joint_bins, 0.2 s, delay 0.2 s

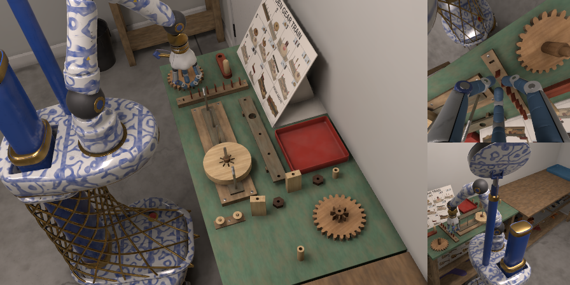R joints -58 18 -24 127 11 38 -14, 345 208 927, 0 -1 -100, 76 65 0, 14, tips 0 -15 147, 13 7 146, -13 7 146. Torso joints 543. Base. Camera 488 -1097 2092, -5 66 -75, 99 -8 -13

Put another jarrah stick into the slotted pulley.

129 129 128 127 129 128 127 25 128 128 128 128 128 128 128 128 128 128 128 128 128
